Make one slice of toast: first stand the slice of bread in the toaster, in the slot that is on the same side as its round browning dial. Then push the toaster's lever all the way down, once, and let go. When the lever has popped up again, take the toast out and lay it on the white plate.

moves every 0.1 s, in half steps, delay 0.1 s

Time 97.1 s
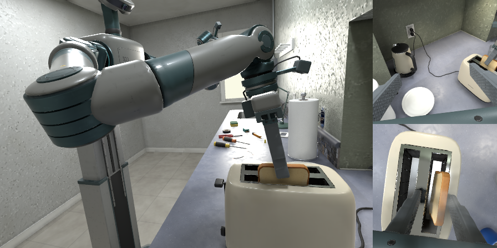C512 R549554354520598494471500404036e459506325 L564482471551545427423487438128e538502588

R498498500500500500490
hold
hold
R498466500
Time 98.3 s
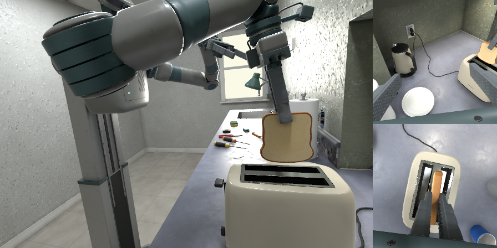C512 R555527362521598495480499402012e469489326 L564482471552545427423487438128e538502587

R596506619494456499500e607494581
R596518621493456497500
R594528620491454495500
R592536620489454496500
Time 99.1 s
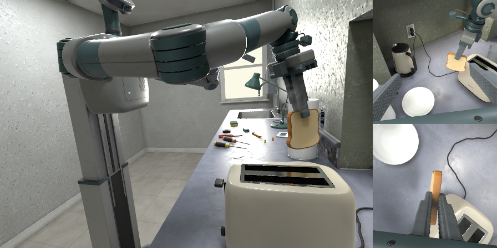C512 R583534396523597496524490404012e499488352 L564482471552545427423487438128e538502587

R583574605486460492500
R581580602486462490500
R578584600486462490500
R576588596486462488500
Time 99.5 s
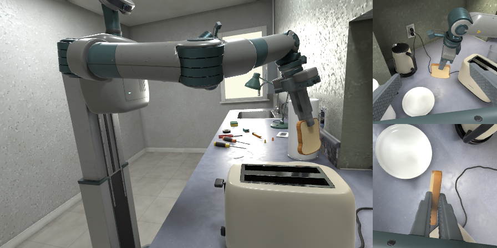C512 R599547415528596494546481413011e509491368 L564482472552545427423487438128e538502587

R576590596486462488500
R575592595486464488500
R575590593486464488500
R565578580486470490500
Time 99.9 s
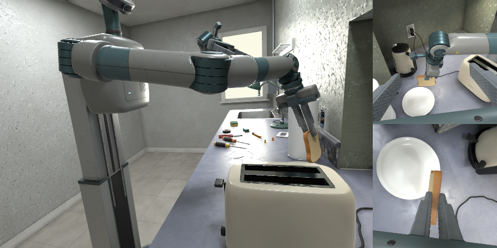C512 R611561430534594493561473426011e515496386 L564482472552545427423487438128e538502587

R550562564488474492500
R531538539493484493500
hold
R503506504
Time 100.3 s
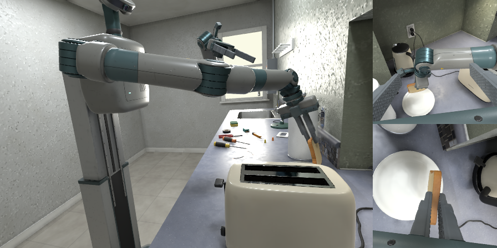C512 R620571440538592492570466437011e518500404 L564483472551545427423487438128e538502587

R498502498
hold
hold
hold
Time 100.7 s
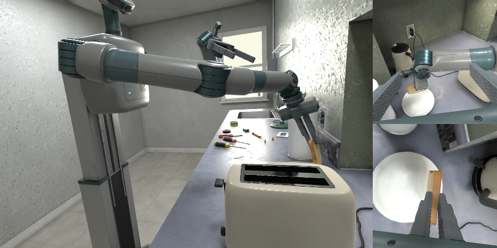C512 R620572440539592493570466437011e518500405 L564482471551545427423487438128e538502587

hold
hold
R492514501495500493500
R489530504487500484500
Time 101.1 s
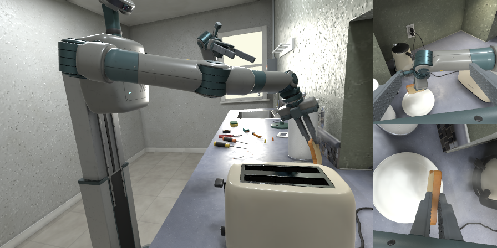C512 R620572441539592492570465437011e518500405 L564482472551545427423487438128e538502587

R485548509480498477500
R484556511477498472500
R480560514475498472500
R476560516475500472500
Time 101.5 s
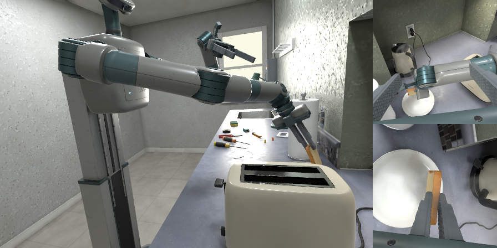C512 R619578442548587485566453441011e517505403 L564482471551545427423487438128e538502587

R473554521477500474500
R470550526479500473500
R468550526482500477500e492532534
R468556526485500482500e493522540
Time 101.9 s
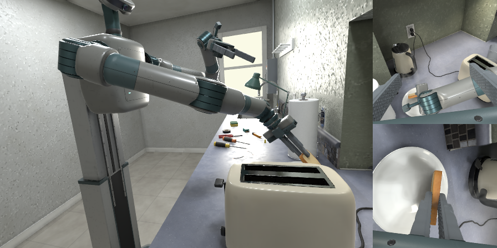C512 R615588445561575473557435449011e515513406 L564482472551545427423487438128e538502587

R473554521e499510543
R476552516495500495500e497514539
R483536509
R489520504500500498514
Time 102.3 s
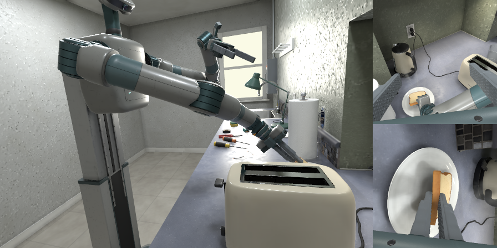C512 R611597449565569469552429453011e514515411 L564482472551545427423487438128e538502587

R494508499500500500500
hold
hold
hold
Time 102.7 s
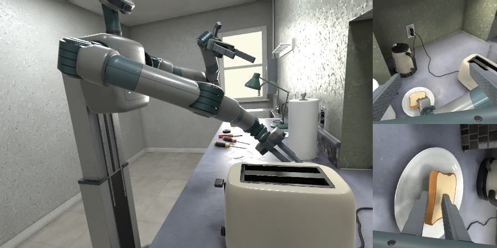C512 R610599449566569469552429453025e514517412 L564482471551545427423487438128e538502587

hold
hold
hold
R497494496
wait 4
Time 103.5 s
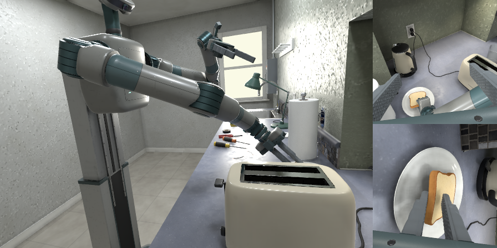C512 R610599449565569469553429453025e514516412 L564482472551545427423487438128e538502587

R481488509
R467476522
R451458535502500502500
R442442541505500505500
R438422539510500510500
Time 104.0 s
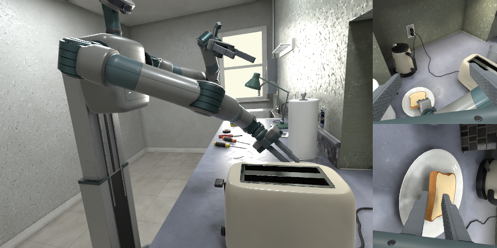C512 R607596452565569469553429453025e514515410 L564482472551545427423487438128e538502587

R435404536515500516540
R438392531518500521540
R442386526521500525540
R453396522520500523534
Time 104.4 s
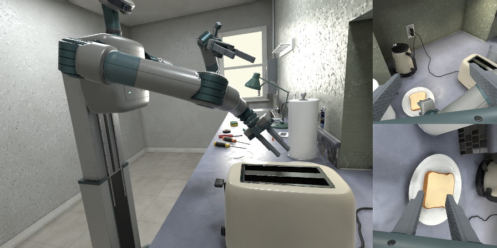C512 R598583458561575474557436448056e516507404 L564482472551545427423487438128e538502587

R462416517518500521500
R475444510
hold
hold
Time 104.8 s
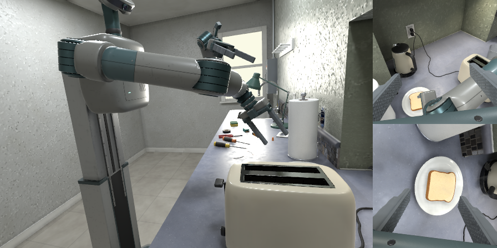C512 R592569461552584482564448443090e518499398 L564482471551545427423487438128e538502587

hold
hold
hold
hold
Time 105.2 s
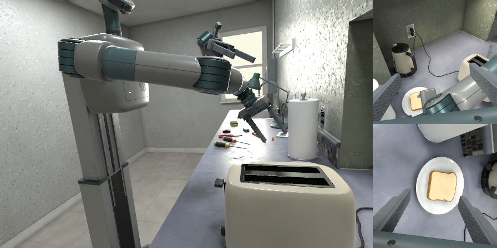C512 R591568461550585483564450442090e518498398 L564482472551545427423487438128e538502587

hold
hold
hold
hold
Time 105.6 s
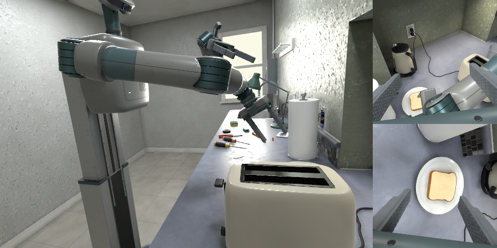C512 R591568461550585483564450442090e518498398 L564482472551545427423487438128e538502587

hold
hold
hold
hold
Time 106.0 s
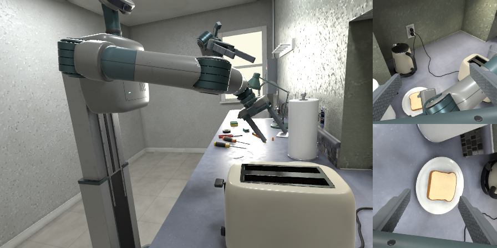C512 R591568461551585483564450442090e518498398 L564482472551545427423487438128e538502587

done
